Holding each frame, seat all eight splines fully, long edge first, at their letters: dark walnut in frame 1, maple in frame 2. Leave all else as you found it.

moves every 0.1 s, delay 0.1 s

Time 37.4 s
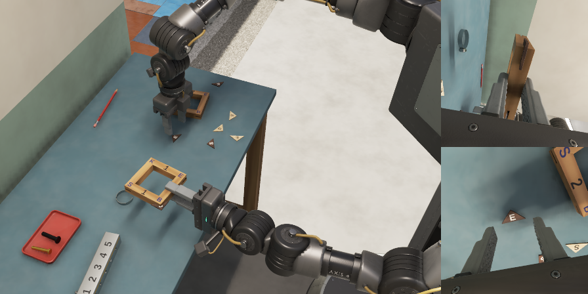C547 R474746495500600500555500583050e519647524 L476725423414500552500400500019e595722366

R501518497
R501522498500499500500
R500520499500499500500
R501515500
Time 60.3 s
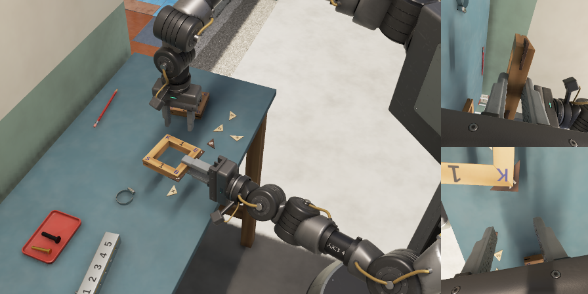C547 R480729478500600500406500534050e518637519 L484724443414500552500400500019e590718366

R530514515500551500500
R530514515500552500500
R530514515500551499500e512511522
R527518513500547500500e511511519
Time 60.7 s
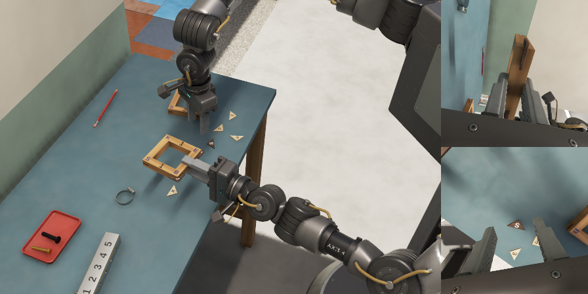C547 R491735484500600500450500587050e522643530 L483725443414500552500400500019e590718366

R523523511500540500500e509513516
R516525508500526500500e505513510
R507522504500513500500e501512503
R502514501e499507499
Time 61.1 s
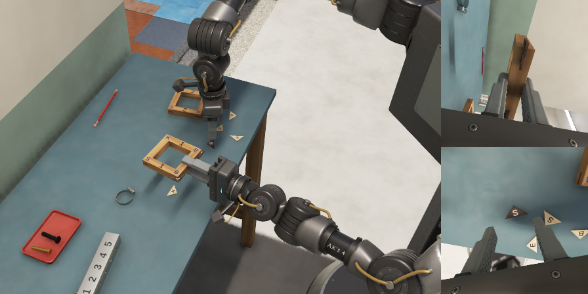C547 R499743488500600500494500600050e526648536 L483724443414500552500400500019e590718365

hold
hold
hold
hold
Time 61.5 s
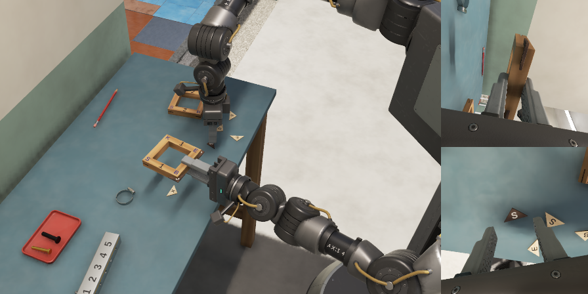C547 R499746488500600500496500600050e525650536 L483725443414500552500400500019e590718365

R500508500499497500500
R500516500499495499500
R501522501500496499500
R501522500500497500500
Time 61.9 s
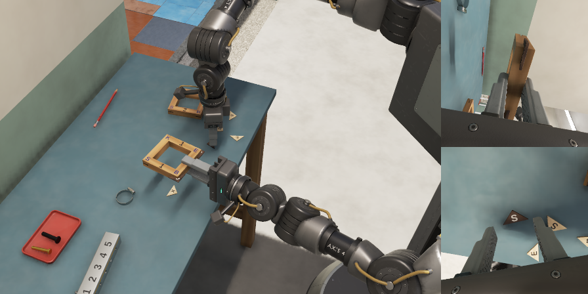C547 R499750488501600500492500600050e525651535 L484725443414500552500400500019e590718365

R500517500
R500512500
hold
R501502500
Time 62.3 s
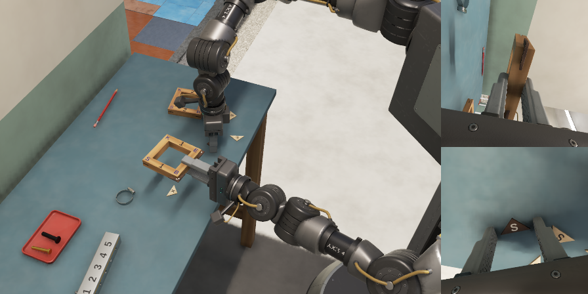C547 R499756488500600500490500600050e525655534 L484725443414500552500400500019e590718365

hold
hold
R501501500500500500460
R501501500500500500460
R501501500500500500460
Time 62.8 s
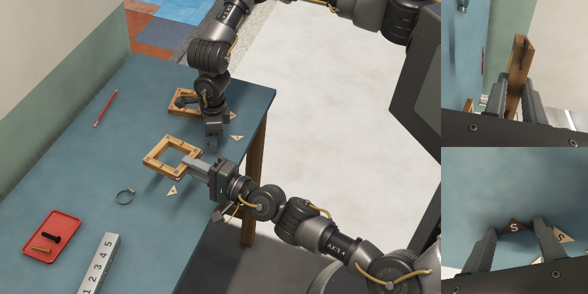C547 R499756488500600500490500600049e525655534 L484725443414500552500400500019e590718365

R501502500500500500460
R500501500500500500490
R500501500500500500490
R500497500500500500490
R500488500
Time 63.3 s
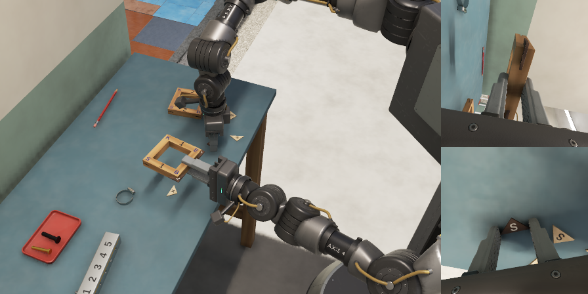C547 R500756488500600500490500600038e525655534 L484725443414500552500400500019e590718365

R500474500
R500459500500499500500
R500449499
R499444498500498499500e504467504
